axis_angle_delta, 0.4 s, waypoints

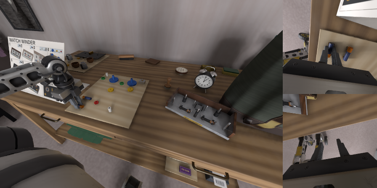R 329 -291 946, 0 0 -100, 16 -99 0, 44. L 277 475 802, 0 0 -100, 98 18 0, 13. Base. Head 27 41. Camera 115 38 1171, 67 34 -66, 45 -89 0

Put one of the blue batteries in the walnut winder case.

right gripper: 4.4
left position: 0.2 -0.6 3.7; rotation: -0.22 -0.24 -0.95 0.9; gripper: 0.0
base: 0.0 0.0 0.0
head: -0.1 0.0
